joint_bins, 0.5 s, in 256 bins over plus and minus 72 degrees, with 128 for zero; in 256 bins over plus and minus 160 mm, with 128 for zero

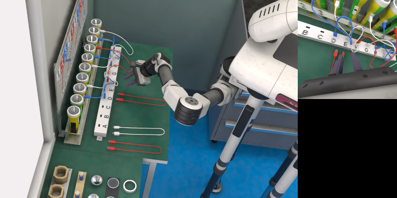R joints -87 108 93 138 120 65 59, 679 141 888, 59 20 -78, 71 -58 39, 25. Torso joints 562. Base. Camera 24 1297 2285, 28 -60 -75, -84 -53 12

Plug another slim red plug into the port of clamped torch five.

141 126 146 125 138 133 166 58 128 128 128 128
